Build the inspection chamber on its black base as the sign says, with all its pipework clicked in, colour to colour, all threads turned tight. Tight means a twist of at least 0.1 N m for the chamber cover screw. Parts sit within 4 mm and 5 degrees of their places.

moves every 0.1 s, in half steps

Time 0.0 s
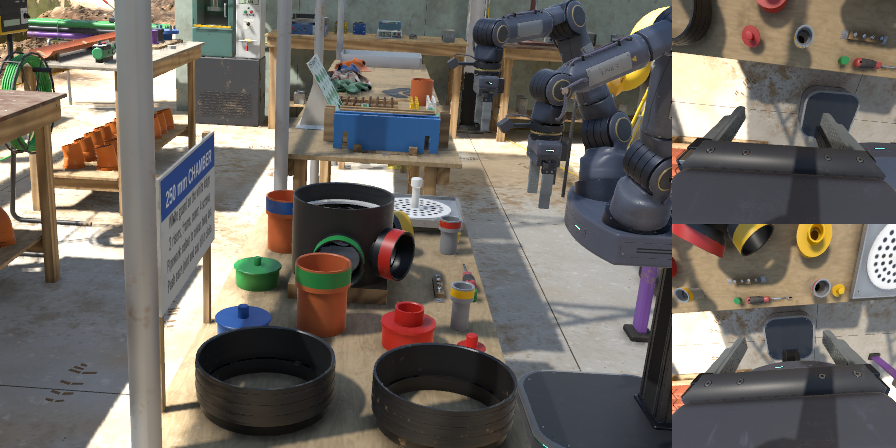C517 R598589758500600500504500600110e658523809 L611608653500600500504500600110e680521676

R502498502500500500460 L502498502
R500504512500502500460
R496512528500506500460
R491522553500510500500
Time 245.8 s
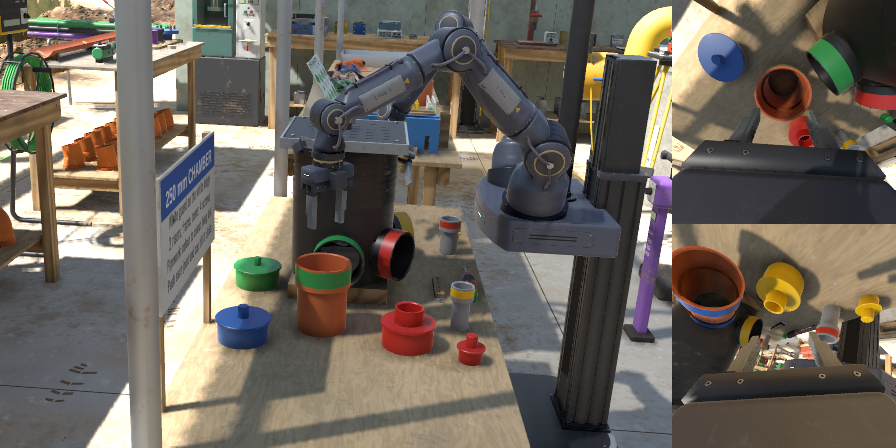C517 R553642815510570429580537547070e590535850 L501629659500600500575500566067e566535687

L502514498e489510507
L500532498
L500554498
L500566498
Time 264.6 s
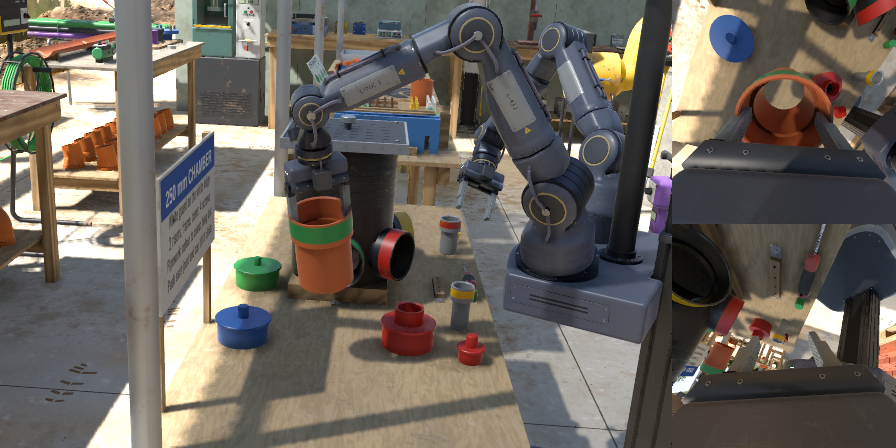C517 R594642739476570433593537504070e643535754 L498616619514596522592479534091e560522606

L518566543547470466500
L518566543547470468500
L516564543547470468500
L517562541547470468500
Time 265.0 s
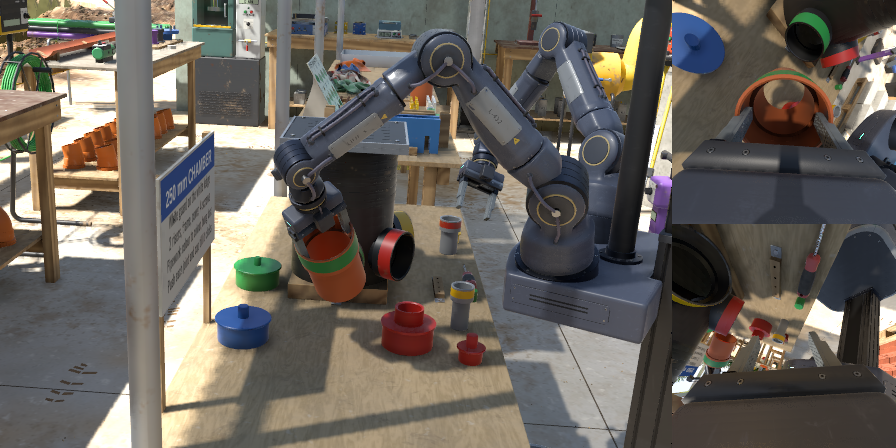C517 R594642739476570433593537504070e643535754 L501628627525581553577450540090e546534602

L515560538547470466500
L517562541547470466500e439590471
L513560540547472466500e445598472
L513558538547472466500e450606469
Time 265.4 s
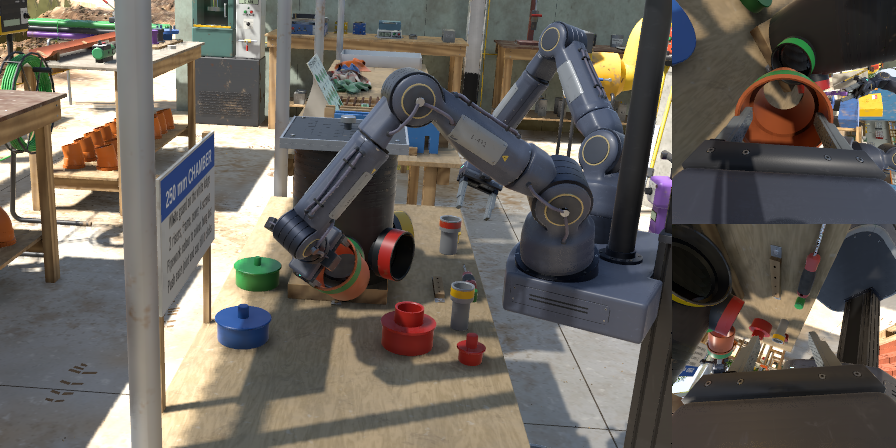C517 R594642739476570433593537504070e643535754 L504643636526549583551420531090e534551595

L511558536547470466500
L509554534545470470500
L508550529540474471500
L507542523534480476500
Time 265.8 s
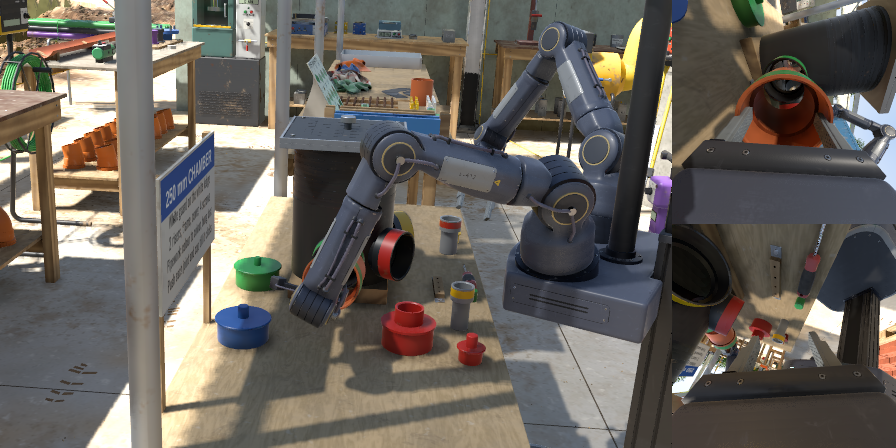C517 R594642739476570433593537504070e643535754 L505654643515518597529405513090e527574588

L506530517525486483500
L505520511518488488500
L501508504
L502500502504498499500
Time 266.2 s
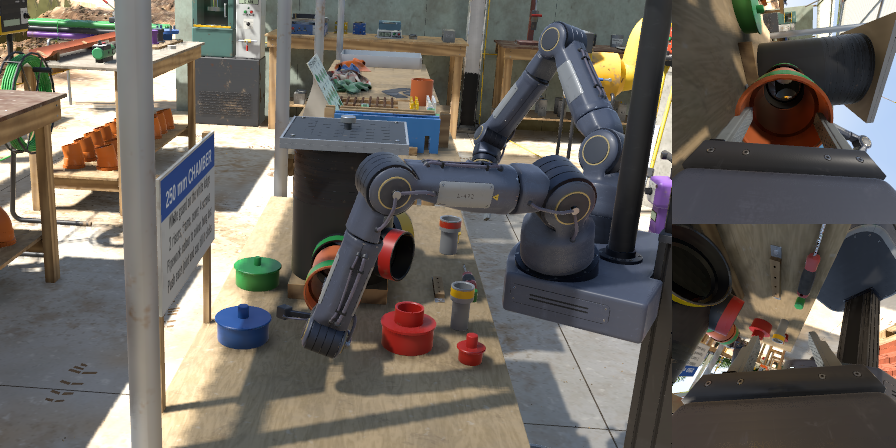C517 R594642739476570433593537504070e643535754 L506660646506501600517402500090e526585585

hold
hold
hold
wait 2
L503498508
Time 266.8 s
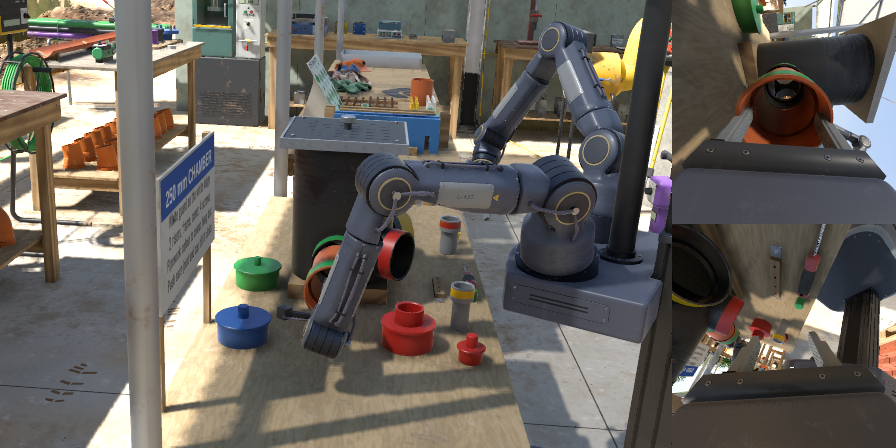C517 R594642739476570433593537504070e643535754 L506660646506501600517402500090e526585586

L502498516500502500500
L503498523
L503498521
L503498521
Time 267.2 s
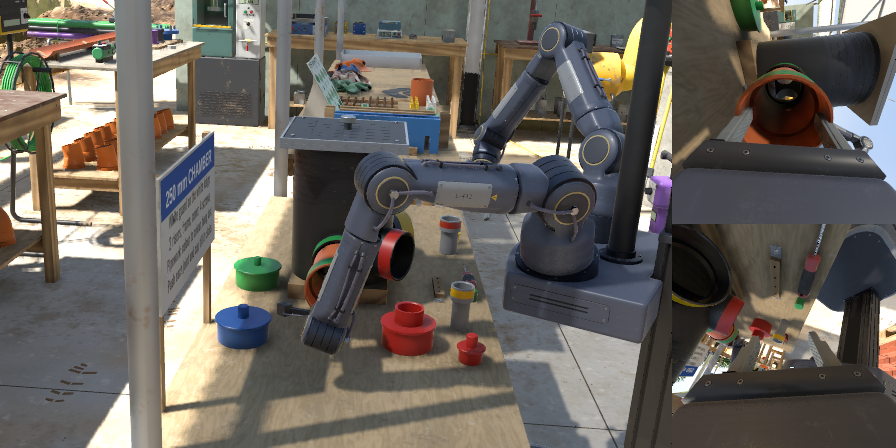C517 R594642739476570433593537504070e643535754 L506660650507501600517401500089e526585587

L502496516
L502498512
L503498506
hold
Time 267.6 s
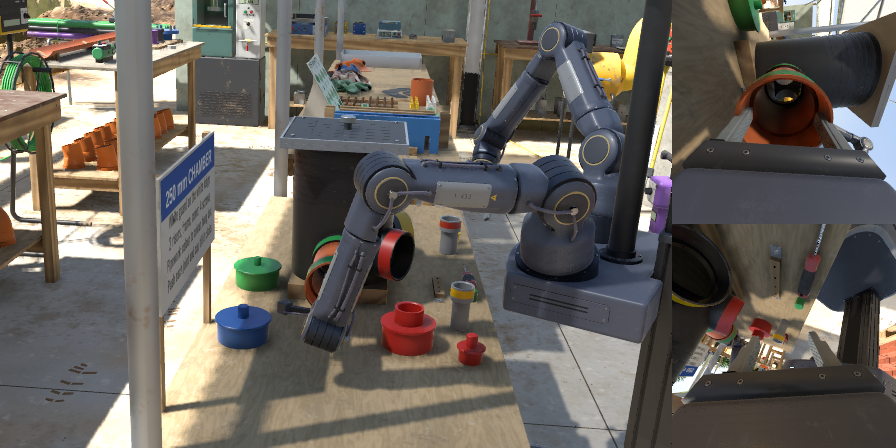C517 R594642739476570433593537504070e643535754 L506660652507501600517401499090e526585588

hold
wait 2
L502498512
L504498529
L504498541e494500529
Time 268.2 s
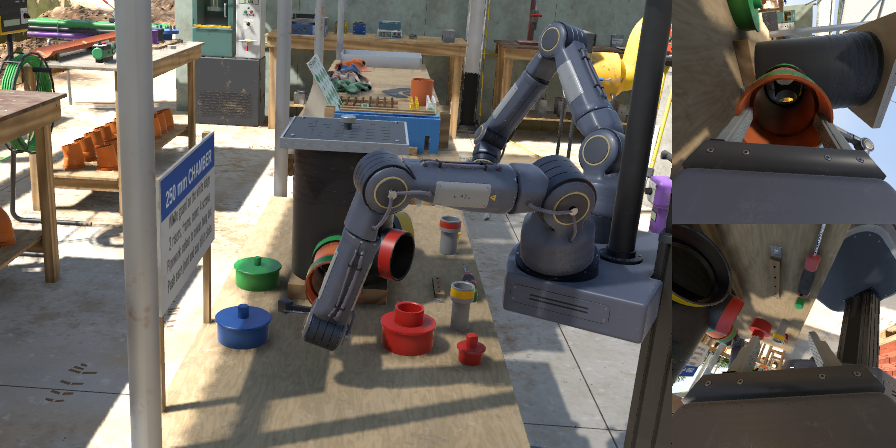C517 R594642739476570433593537504070e643535754 L506660655507501600517401499090e525585590

L504498545e494502529
L504496541502502500500
L507494537
L507494537
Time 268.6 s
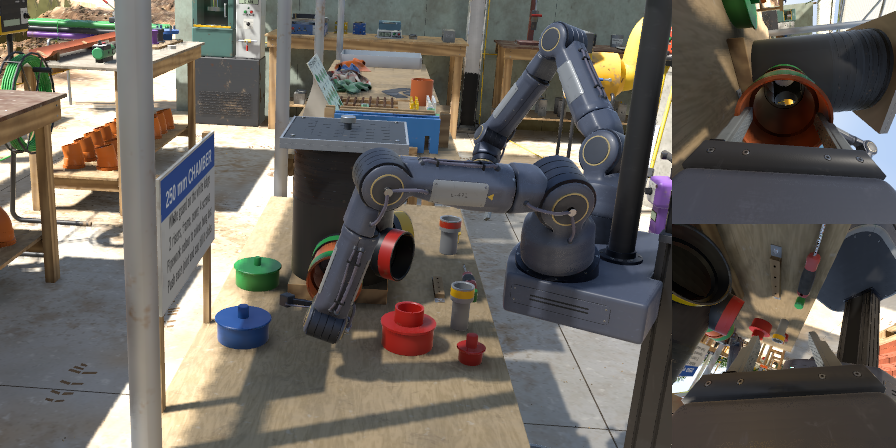C517 R594642739476570433593537505070e643535753 L507660661507501600517402500090e525585593

L508494546504502501500
L508494546
L508494546
hold
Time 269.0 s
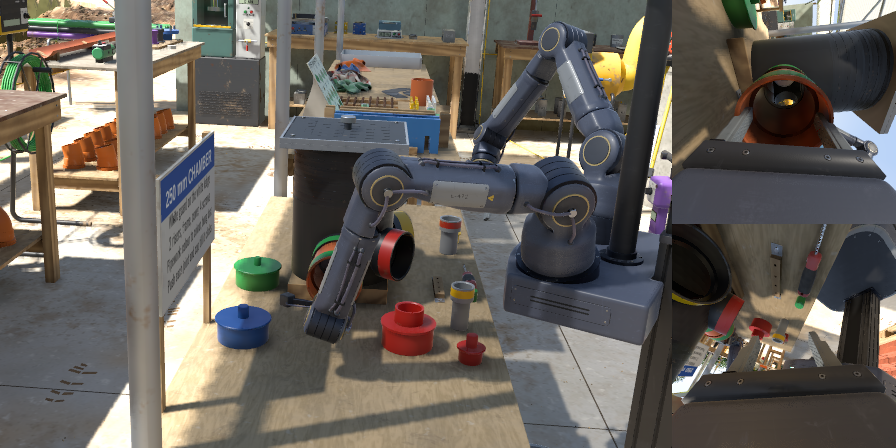C517 R594642738476570433593537505070e642535754 L507660661507501600517402499089e525585593

hold
L506496529
L504498515502502500500
L502498502
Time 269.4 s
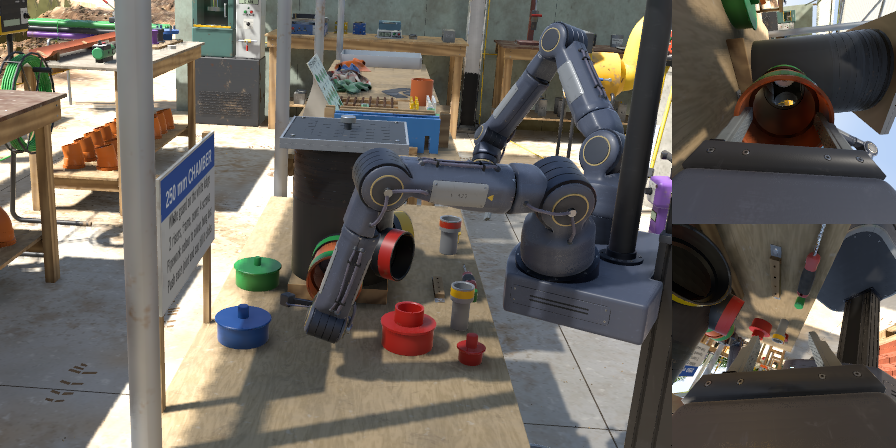C517 R594642739475570433593537504070e643535754 L507660661507501600517402499090e525585593

L501500494500502500500
L501500494
L501500494
hold
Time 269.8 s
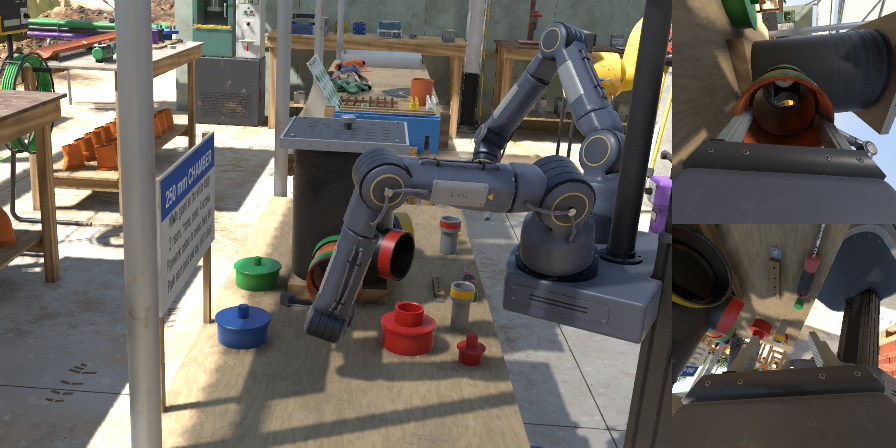C517 R594642740475570433593537504070e643535754 L507660661507501600517402499090e525585593

hold
L501500492500502500490
L501500492500502500490
L501500492500502500490
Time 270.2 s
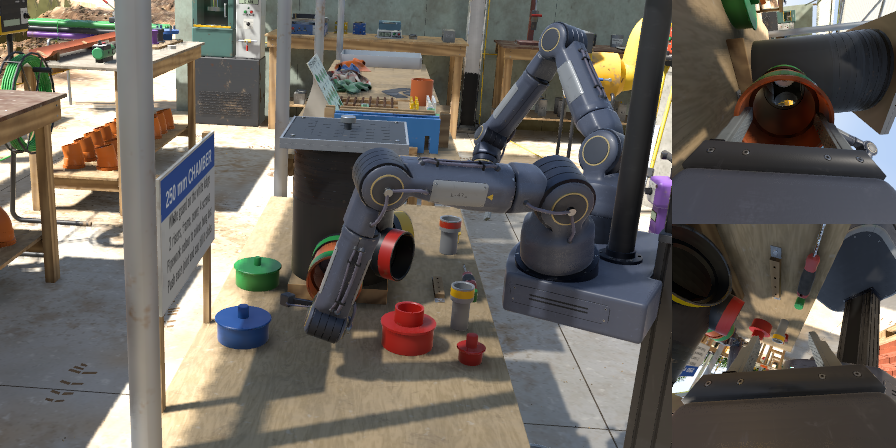C517 R594642739475570433593537504070e643535754 L507660661507501600517402499090e525585593

hold
hold
L501500496500500500490
hold
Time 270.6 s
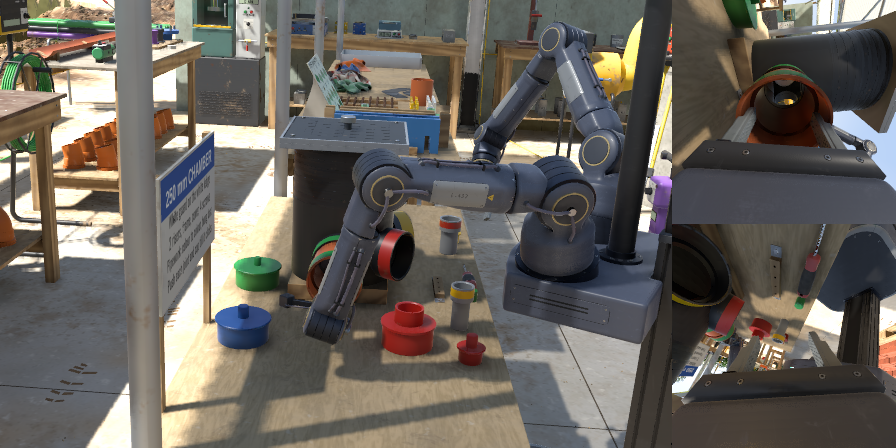C517 R594642739476570433593537504070e643535753 L507660660508501600517402499080e525585592

hold
hold
hold
hold
hold
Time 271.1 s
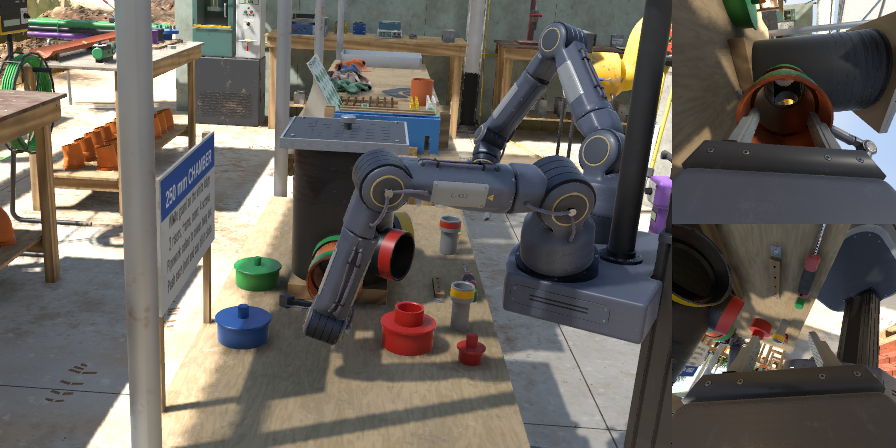C517 R594642739476570433593537504070e643535753 L507660660508501600517402499070e525585592

R495496505502500498508 L501498482
R488494512506500497500 L499496465
R474500525513498492500 L498496445
R463508537518498486500 L496490439500502500500
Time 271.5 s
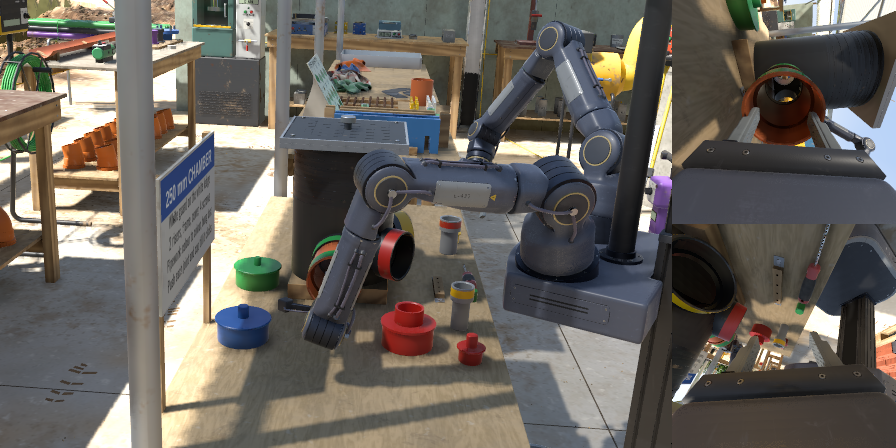C517 R591642743479575437594532507078e641534752 L506660652507501600517401499070e525585589

R448516551525498483500 L495474447500504498500
R439518564529498480500 L497454463500506498500e505466493
R431518573533496480500 L497430479501508496500e506450501
R426518583537498483500 L497410490501510496500e511430506
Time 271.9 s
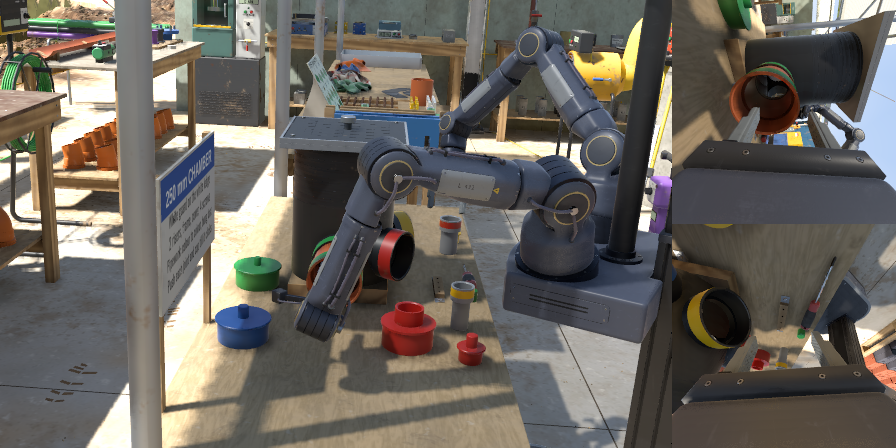C517 R577646757492588454598517514078e628538750 L505649646512500599515401499070e527578587

R423518588538498487500 L498396500500508498500e517418506
R425516592540500491500 L501392508
R424516594539498493500 L505394519502498500500
R426514595539500495500 L509402525502494502500
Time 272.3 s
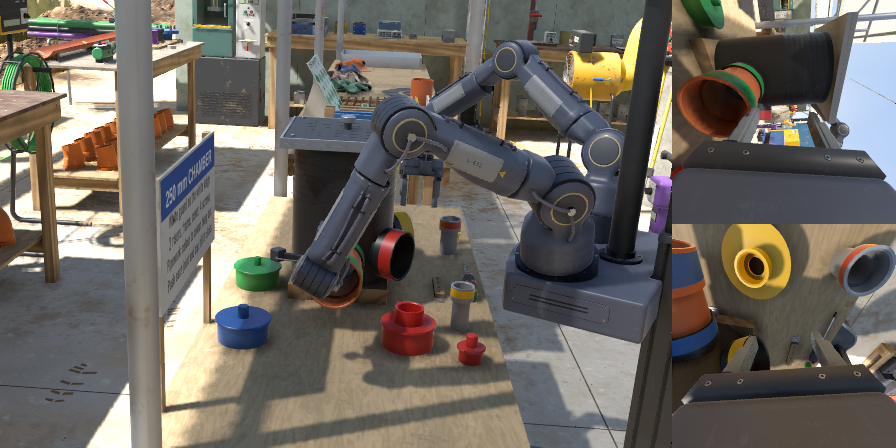C517 R561649775498598479598506518078e613546746 L505628648513500599514401498070e532560587

R431512587535500497500 L508414527501492504500
R443508575531500498500 L507434523499494504500
R458506557522498499500 L506456517500494502500
R470506538516498500500 L505474511500496502500
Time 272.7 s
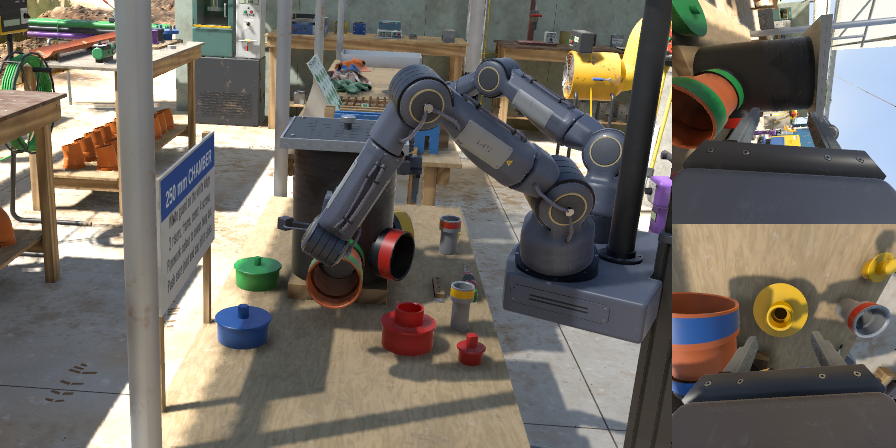C517 R550651789500600497598500519078e603556744 L506616652508501600517401499070e538547588

R485504520 L503486505
R497500508
hold
hold
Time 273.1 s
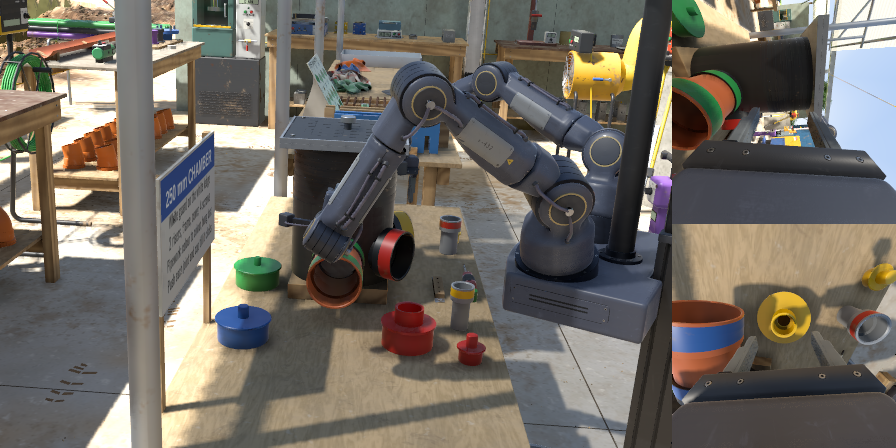C517 R549651791500600500598500520078e602558744 L506615653508501600517401499070e539546588

hold
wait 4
R502518498
R502538498502502500500
R502558498
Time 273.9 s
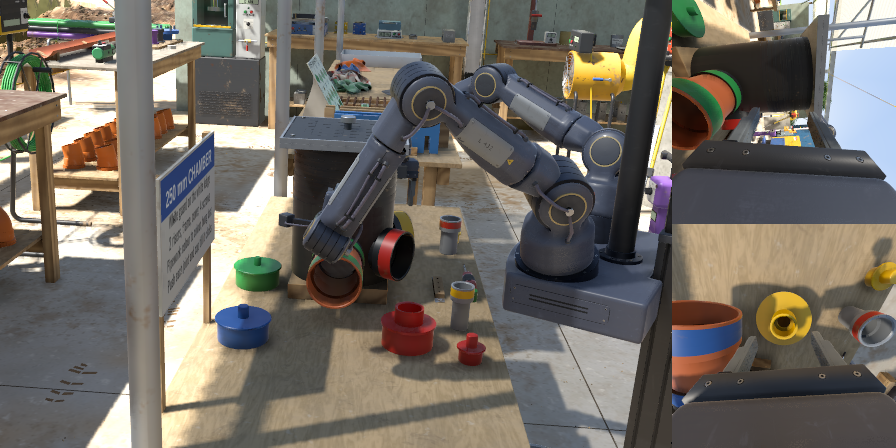C517 R549655791500600500598500519078e601560745 L506615653508501600517401499070e539546588

R502566498
R502570498
R502566500
R502550500
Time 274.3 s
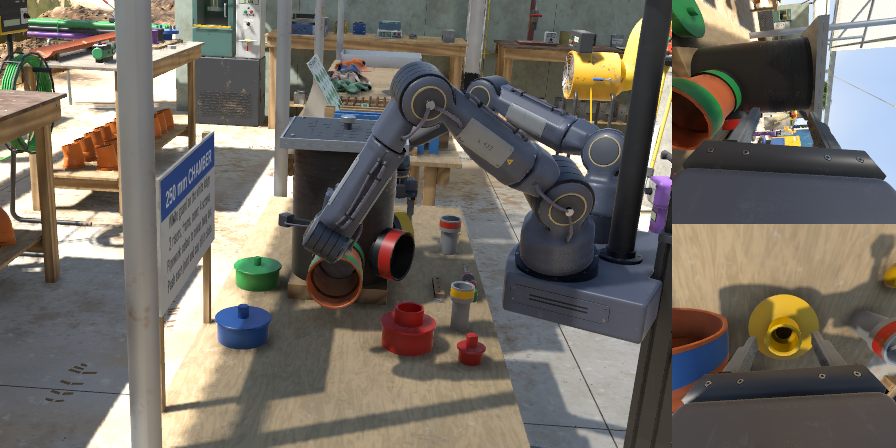C517 R549669791500600500598500519078e599569746 L506615653508501600517401499070e539546588

R502536500
R502518500
hold
hold
